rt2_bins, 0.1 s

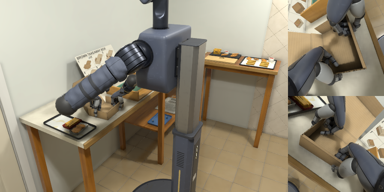R 363 -42 882, 0 -1 -100, 99 12 0, 4, tips 15 37 123, 21 54 121, 3 59 122, -13 53 115, -26 54 108. L 432 70 879, -9 23 -97, -37 89 25, 12, tips 14 -24 124, 16 -60 124, 6 -43 73, -10 -40 64, -21 -39 58. Base. Camera -468 1006 1591, 47 -77 -43, -86 -51 -2

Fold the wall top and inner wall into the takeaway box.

0 128 128 128 128 128 128 255 128 128 128 128 128 128 128 128 128 128 128 128 128 128 128 128 128 128 128 128 128 220 128 129 128 128 127 128 128 128 128 128 127 127 128 128 128 128 128 128
